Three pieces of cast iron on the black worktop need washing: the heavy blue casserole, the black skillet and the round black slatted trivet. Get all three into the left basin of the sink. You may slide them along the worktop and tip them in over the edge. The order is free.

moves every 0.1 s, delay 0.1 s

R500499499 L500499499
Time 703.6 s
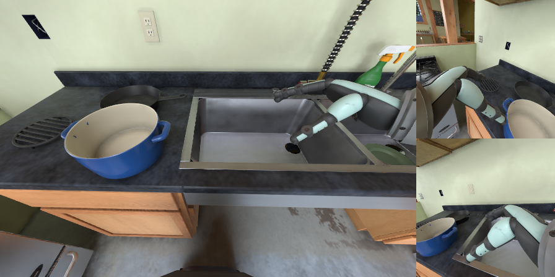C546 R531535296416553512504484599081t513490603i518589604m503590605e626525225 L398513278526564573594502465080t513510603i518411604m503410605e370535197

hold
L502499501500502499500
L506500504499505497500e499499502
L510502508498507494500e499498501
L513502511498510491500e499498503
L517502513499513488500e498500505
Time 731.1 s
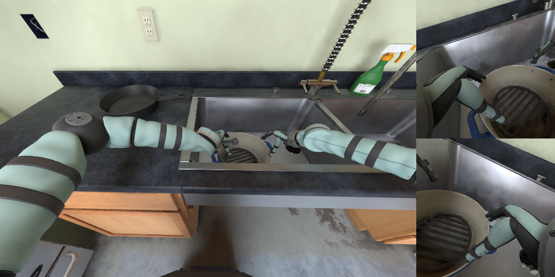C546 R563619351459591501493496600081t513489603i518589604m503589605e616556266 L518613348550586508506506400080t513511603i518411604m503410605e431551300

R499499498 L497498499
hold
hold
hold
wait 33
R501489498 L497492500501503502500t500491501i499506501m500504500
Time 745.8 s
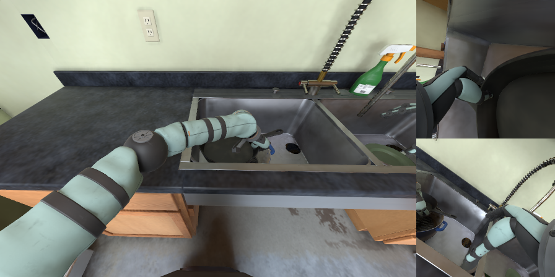C546 R612558309475592530502469595081t512490603i518589604m503589605e622522199 L551616343505591541402496521000t514465604i518455606m504453605e466561293

L512499495
L503496497
hold
hold
R499498499 L498502497t502470482i498522488m501508496
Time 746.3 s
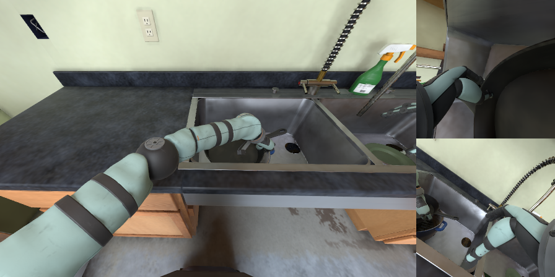C546 R611558309475592530502469595081t512490603i518589604m503589605e622522200 L553617343506591541402496522000t513464603i518454606m503452605e469562292

L497506496t500489496i499508497m500503499
L497504497t500501500i500500499m500501500
L496502497t501502500i500500499m499500499
L496502497t501503500i500499500m500499499
L496498497500499500500t501503500i500499500m500499499
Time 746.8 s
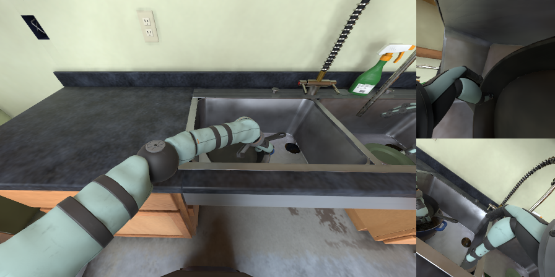C546 R611558309475592530502469595081t512490603i518589604m503589605e622522200 L553620343506591541402497522004t513467604i518451606m503449606e468564292

L495488495t500506500i500495499m500496499
L495478493500498500500t500511500i500489498m500490499
R498497498 L494469491500496499500t500516501i499483498m501484499
L493464490499496499500t500519501i499479497m501480498
L492462489499496500500t499520501i499480498m501481499e487470506
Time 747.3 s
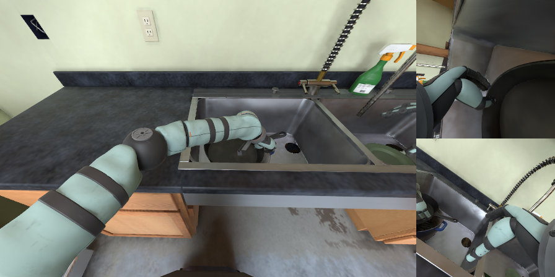C546 R611558309475592530502469595081t512490603i518589604m503589605e622522200 L550606339504591541401498516043t513485605i517430604m504429604e461555297

L490462489499496500500t499519500i500485500m500484500e487468505
L487464490499496500500t500519500i500487502m500486501
L482465490499495500500t500517498i500492501m499489501
L474465490499494499500i500494499
L466465489499494499500
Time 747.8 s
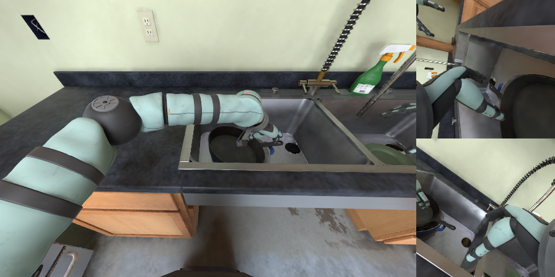C546 R611558309475592530502469595081t512490603i518589604m503589605e622522200 L540587334501591541400499506080t513510603i517415605m503411605e449538299

L460468489499495500500
L456471490499495500500
L455472491499494500500e458478492
L455473490498494500500e460479489
L455474490498494500500e460480486
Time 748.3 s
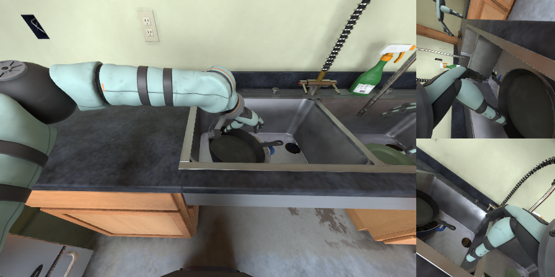C546 R611558309475592530502469595081t512490603i518589604m503589605e622522200 L519573329498592539400500496080t512511603i517415605m503410605e426524295

L454474491499494500500
L455474491499494500500
L458475492499495500500
L466480493499496500500
L476486495499497500500
